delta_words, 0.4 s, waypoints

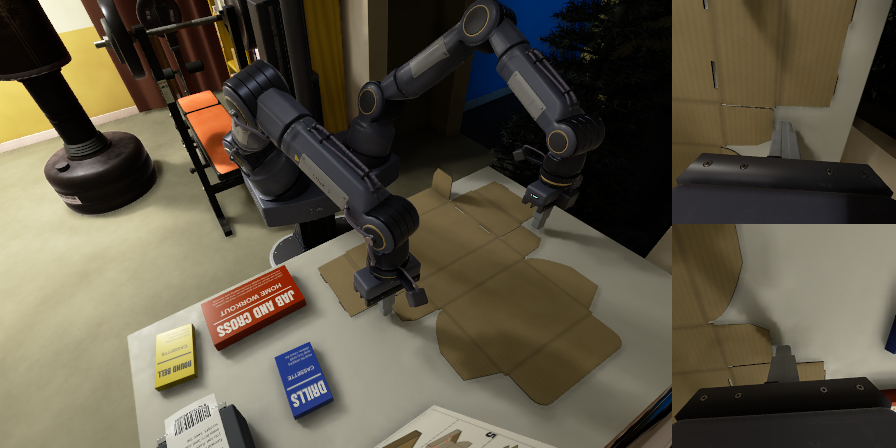R 45 588 370, -2 100 -2, -88 -2 -48, 0. L 416 588 575, 2 100 1, 87 -2 49, 0. Base. Camera 611, -6 69 72, 100 9 0

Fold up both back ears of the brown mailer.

R right 10 down 10 away 4 tipaway 0 L left 9 down 12 near 5 open 1 B500500500
